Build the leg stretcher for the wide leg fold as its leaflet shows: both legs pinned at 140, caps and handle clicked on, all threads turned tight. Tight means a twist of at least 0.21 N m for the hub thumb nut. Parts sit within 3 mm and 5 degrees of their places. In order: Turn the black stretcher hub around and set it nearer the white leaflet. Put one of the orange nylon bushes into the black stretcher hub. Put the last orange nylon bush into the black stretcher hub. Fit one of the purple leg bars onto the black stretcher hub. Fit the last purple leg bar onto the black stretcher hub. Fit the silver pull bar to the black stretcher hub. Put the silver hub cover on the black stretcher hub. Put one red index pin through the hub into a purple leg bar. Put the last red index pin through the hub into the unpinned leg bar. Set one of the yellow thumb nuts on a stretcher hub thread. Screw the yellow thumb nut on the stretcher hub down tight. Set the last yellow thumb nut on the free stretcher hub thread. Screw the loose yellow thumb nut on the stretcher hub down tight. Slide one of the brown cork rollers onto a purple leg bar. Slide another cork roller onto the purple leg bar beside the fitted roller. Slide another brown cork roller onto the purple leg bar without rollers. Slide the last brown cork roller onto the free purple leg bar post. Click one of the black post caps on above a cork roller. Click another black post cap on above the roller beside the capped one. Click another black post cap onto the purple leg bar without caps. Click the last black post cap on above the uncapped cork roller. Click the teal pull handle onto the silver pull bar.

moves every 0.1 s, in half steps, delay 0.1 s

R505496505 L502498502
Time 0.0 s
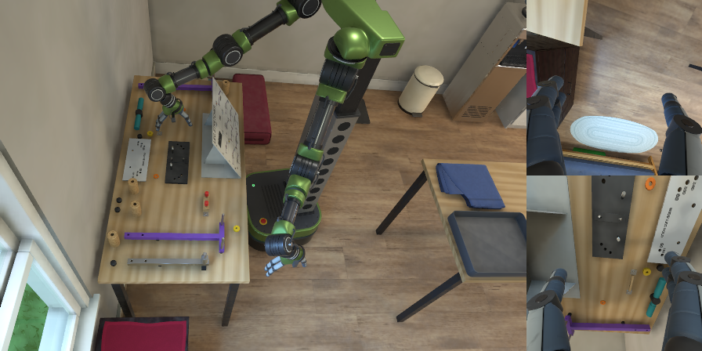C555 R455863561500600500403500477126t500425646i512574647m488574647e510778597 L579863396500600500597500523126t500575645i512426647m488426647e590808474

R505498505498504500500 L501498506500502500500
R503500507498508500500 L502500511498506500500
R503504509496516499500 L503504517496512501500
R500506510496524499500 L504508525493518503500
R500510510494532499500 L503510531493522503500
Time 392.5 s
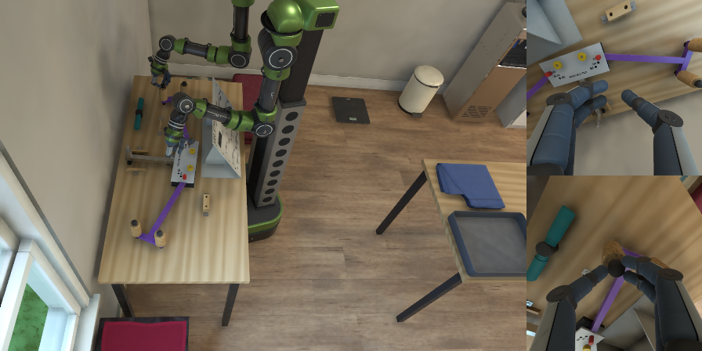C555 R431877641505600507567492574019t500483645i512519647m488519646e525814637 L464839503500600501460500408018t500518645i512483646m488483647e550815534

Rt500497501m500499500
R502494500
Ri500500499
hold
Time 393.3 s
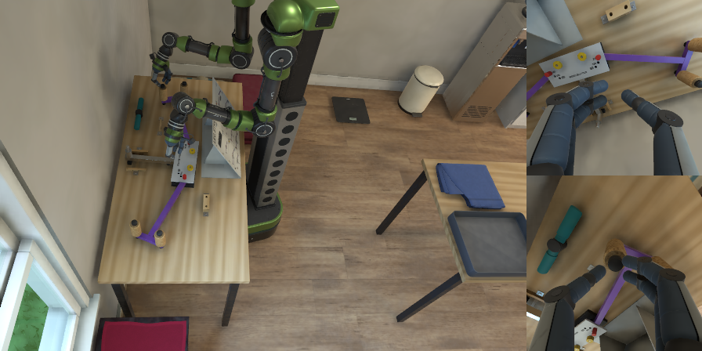C555 R431875641500600500567500574021t500481646i512518646m488518646e527814636 L464839503500600501460500408018t500518645i512483646m488483647e550815534

Rt500505500i500495500m500495500
hold
Rt500503499i500498500m500498500
Rt500512495i500492497m500492497
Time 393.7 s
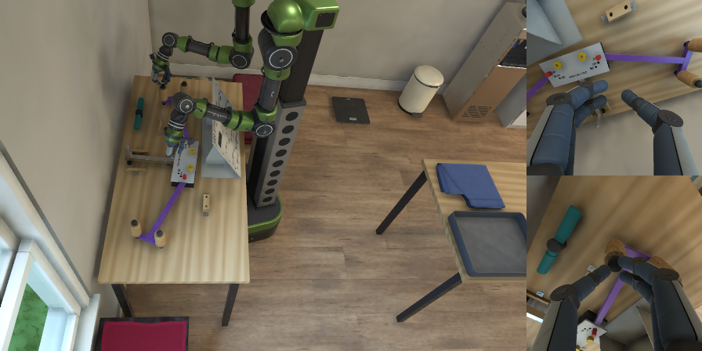C555 R431875641500600500567500574009t500487646i512513647m488513646e527814636 L464839503500600501460500408018t500518645i512483646m488483647e550815534

Rt500504498i500497499m500497499
Rt500508497i500493498m500493498
Rt500494503i500502502m500502502
R502502500
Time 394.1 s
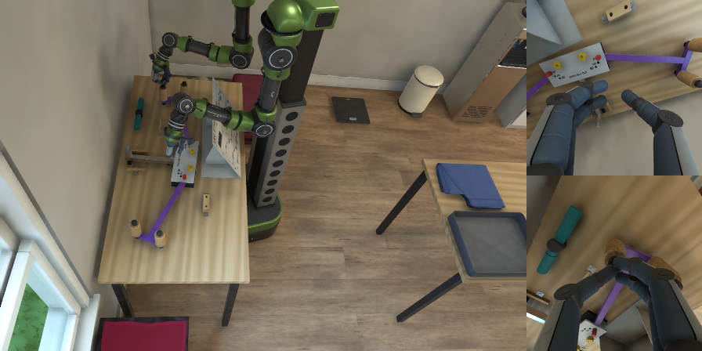C555 R431875641500600500567500574000t500495642i512507645m488507645e527814636 L464839503500600501460500408018t500518645i512483646m488483647e550815534

R502508500
R502514500
R502516500i500501500m500501500
R502520499
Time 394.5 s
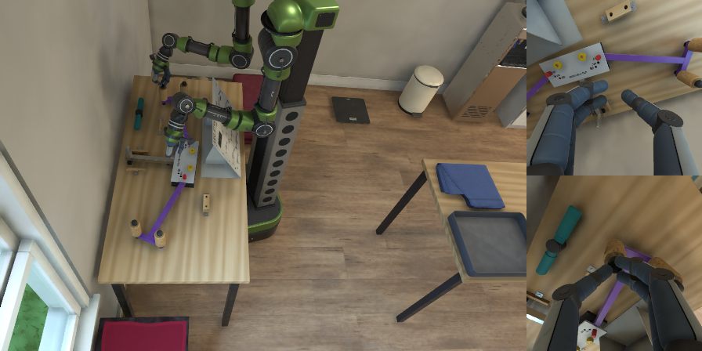C555 R431876641500600500567500574004t500489645i512510647m488510646e527814636 L464839503500600501460500408018t500518645i512483646m488483647e550815534

R502524499
R502528499m500501501
R502530499i500501501
R500534498
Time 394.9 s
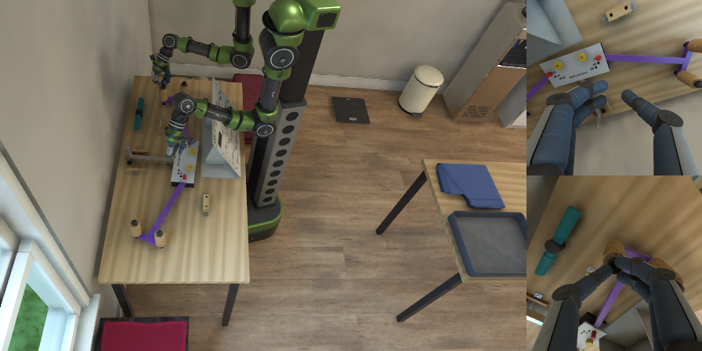C555 R431877642500600500567500574004t500488646i512510646m488510645e526814636 L464839503499600501460500408018t500518645i512483646m488483647e550814534

R500534498i500502502m500502503
R500536498t500503499i500501501m500502502
Rt500507497i500497499m500498500
Rt500511495i500494498m500495499
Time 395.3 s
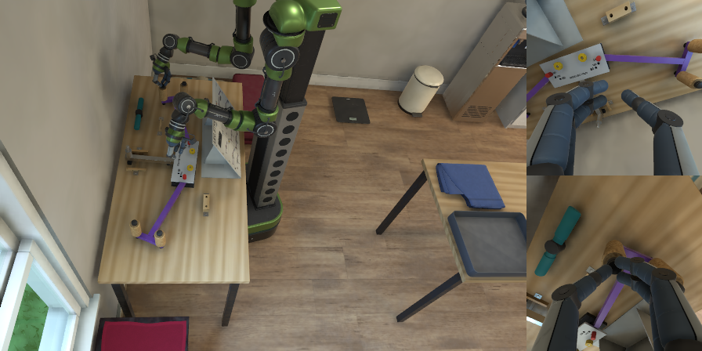C555 R431877642499600501568500574004t500489645i512510645m488510644e526814636 L465839503499600501460500408018t500518645i512483646m488483647e550814534

R502536499t500515493i500490497m500491498
Rt500517491i500488496m500489497
Rt500515493i500489497m500490498
Rt500516493
Rt500517492i500488497m500489498
R500534498i500487496m500489497
R500526498t500518491m500488497
R500518498
R500510498t500520490i500486495m500487496
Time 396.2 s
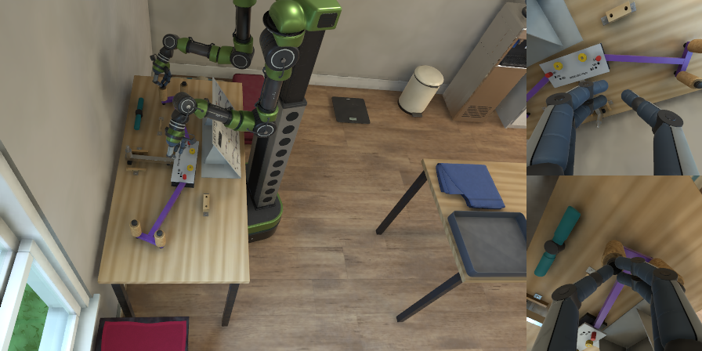C555 R431877642499600501568500574003t500490644i512510644m488510643e526814636 L465839503499600501460500408018t500518645i512483646m488483647e550815534

R500500498
R500494498t500521489i500484494m500486495
R502490499
Rt500518490i500495498
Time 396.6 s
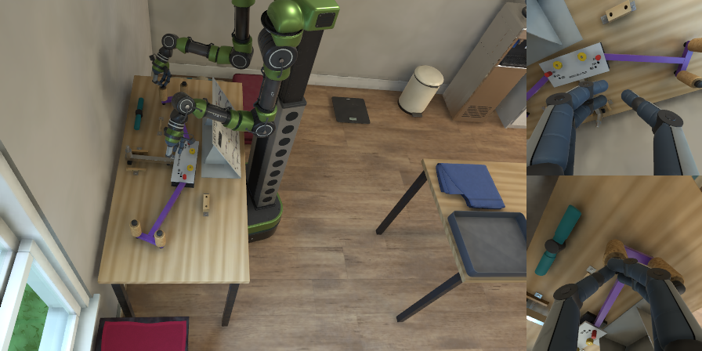C555 R431877641500600500567500574000t500496642i512500641m488506643e526814636 L463839503500600501460501408018t500518645i512483646m488483647e550815534

Rt500491504i500509505m500506504
R504496501
Ri500508504
hold
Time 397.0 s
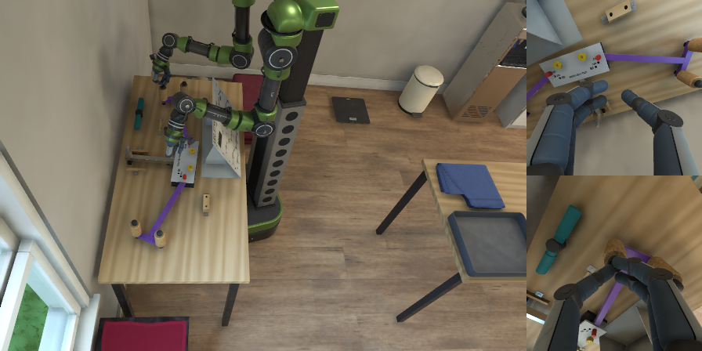C555 R431876641500600500567500574000t500491645i512508646m488508646e527814636 L464839503499600501460500408018t500518645i512483646m488483647e550815534

hold
R502498500t500494500i500506500m500507500
R502496500t500486500i500514500m500515500
R504488501500496500500t500478500i500522500m500522500 L504498501
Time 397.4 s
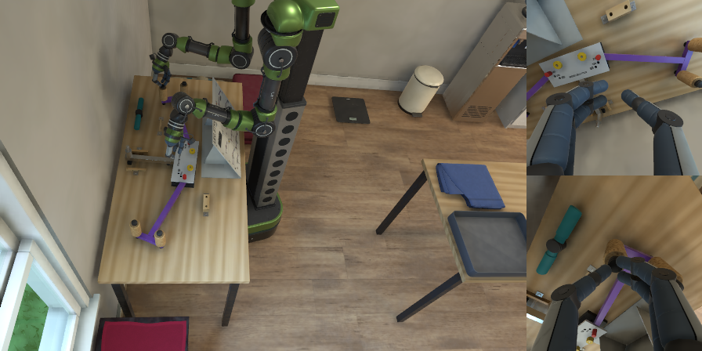C555 R431876641500600500567500574010t500486646i512513646m488513646e527814636 L463839503500600501460501408018t500518645i512483646m488483647e550815534

R504482499500490500500t500475500i500525500m500525500
R504470499500478502500i500519500
R503462497500464502500m500511500
R505460495498442501500
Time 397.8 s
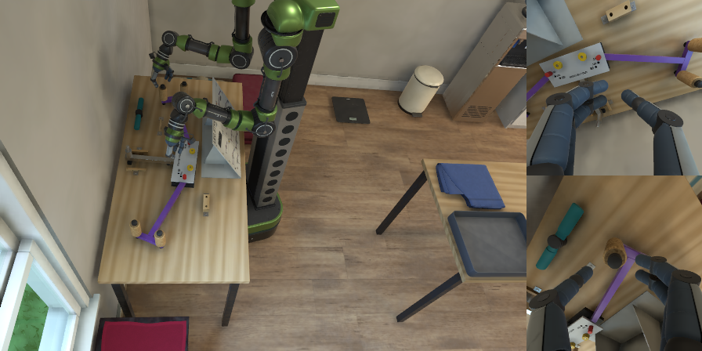C555 R431872641500600500562500578060t500460646i512538647m488538646e527814636 L464839503500600501460500408018t500518645i512483646m488483647e550815534

R505464495498422500500
R508468494496402499500
R506472493497390503500
R496474491504390517500
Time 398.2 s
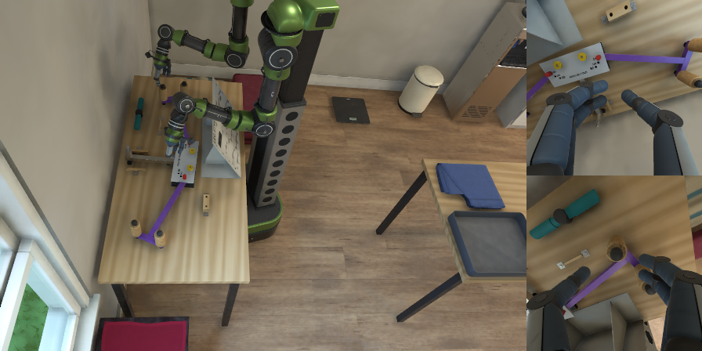C555 R432867640500600499524501597065t500459646i512540647m488540646e521814637 L464839503500600501460500408018t500518645i512483646m488483647e550815534

R482476489509396535500
R460478488520402553500
R440480485528404561500
R430484484536402561500
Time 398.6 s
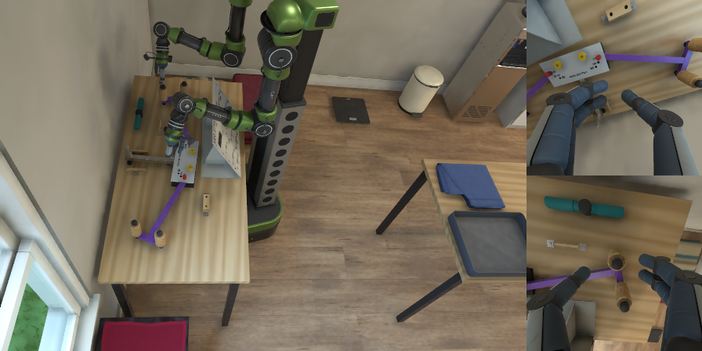C555 R428863639481598500468493595065t500459646i512540647m488540646e517815638 L464839503500600501460500408018t500518645i512483646m488483647e550815534

R427488485542400554500
R436492486546402545500
R448496487549404535500
R462498488549408525500
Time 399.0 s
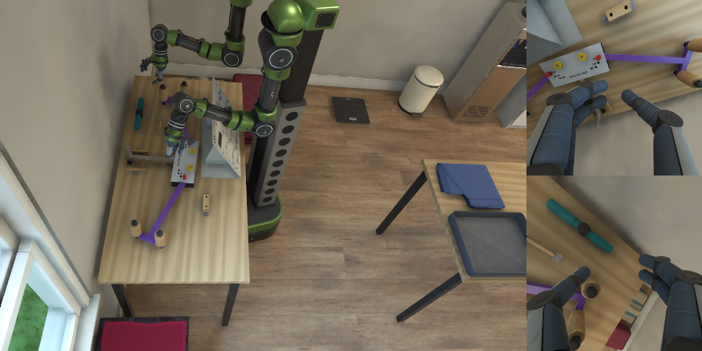C555 R416861637452588503432460561065t500459646i512540647m488540646e516815638 L464839503500600501460500408018t500518645i512483646m488483647e550815534

R472498489549412519500
R482500489546416512500
R488500489546418506500
R494502490546420499500
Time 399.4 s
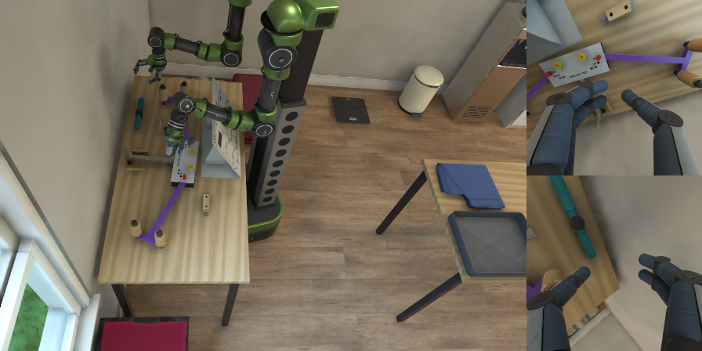C555 R411861635442582499419443511065t500459646i512540647m488540646e515815639 L464839503500600501460500408018t500518645i512483646m488483647e550815534

R501504490547420495500
R507506489548418490500
R516508487550414484500
R522508487552410476500
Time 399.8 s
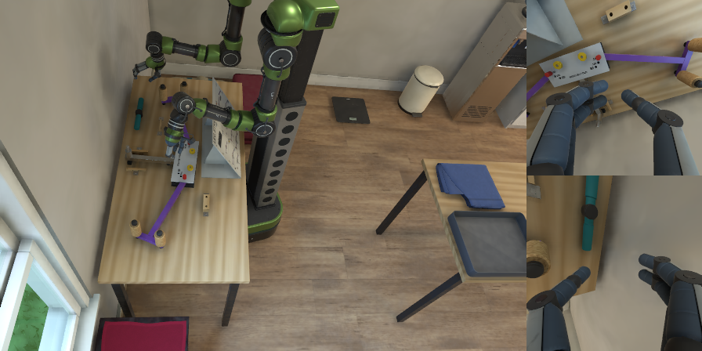C555 R410862633446584495424448461065t500459646i512540647m488540646e513815638 L464839503500600501460500408018t500518645i512483646m488483647e550815534

R529510485554406466500
R533514484553404456500
R538520481551404445500
R542526480547408436500
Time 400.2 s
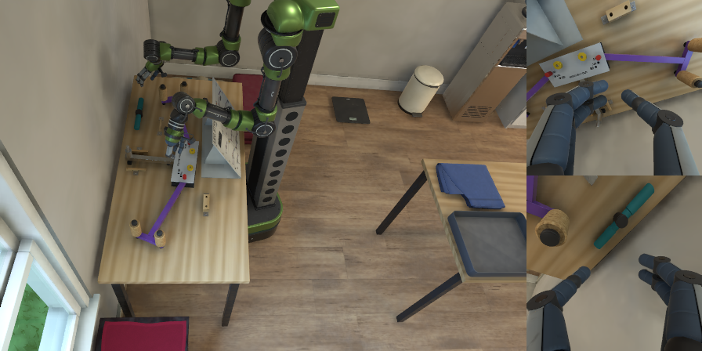C555 R415865631465593497450478416065t500459646i512540647m488540646e510815638 L464839503500600501460500408018t500518645i512483646m488483647e550815534

R541530477544410433500
R523538475536406447500
R501542473525396467500
R478546474514386485500
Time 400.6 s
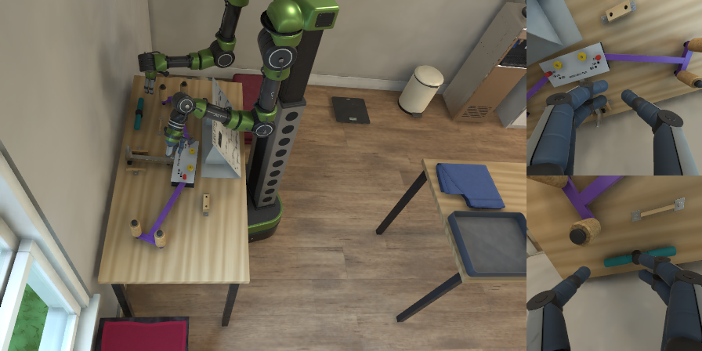C555 R420870627495599510496510401065t500459646i512540647m488540646e504814635 L464839503500600501460500408018t500518645i512483646m488483647e550815534

R465548475509382496500
R457550473506378501500
R453552473503378503500
R454556472501378504500
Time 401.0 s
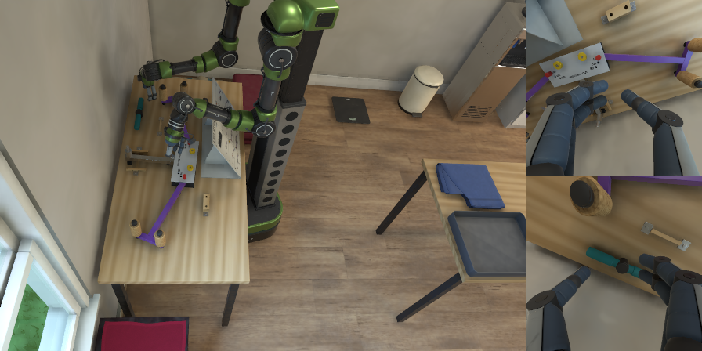C555 R415878623493599512557514419065t500459646i512540647m488540646e507814635 L464839503500600501460500408018t500518645i512483646m488483647e550815534

R453558473501380504500
R457556474499390506500
R462552478499402506500
R469548484496424507500
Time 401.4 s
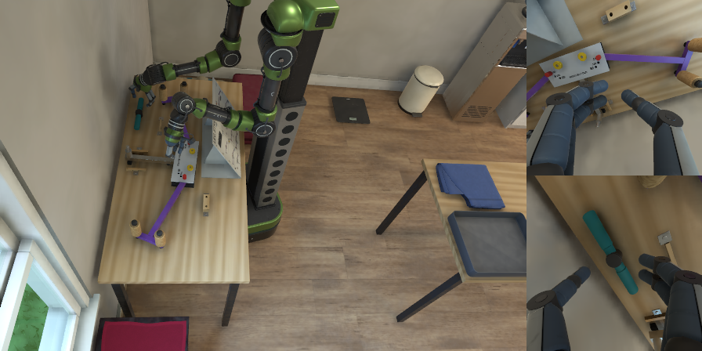C555 R407887618487599506594515470065t500459646i512540647m488540646e511815637 L464839503500600501460501408018t500518645i512483646m488483647e550815534

R476544490497442505500
R483534494497462505500
R488524497499476504500
hold
